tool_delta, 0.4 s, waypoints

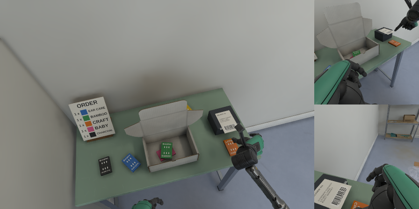R 307 803 382, -14 79 60, 98 1 21, 44, tips 15 6 124, 15 87 125, 6 44 74, -10 40 66, -22 39 59. L -55 778 84, 50 87 -2, -7 1 -100, 46, tips 15 -5 124, 15 -88 126, 6 -43 74, -10 -40 66, -22 -39 59. Base. Camera 933, -7 81 58, 100 8 0

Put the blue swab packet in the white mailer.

R477501529500500500499t500500500i500500500m500500500r500500499l500500500 L482500533500500500501t500501500i500498500m500500500r500500500l500500500 B500500500
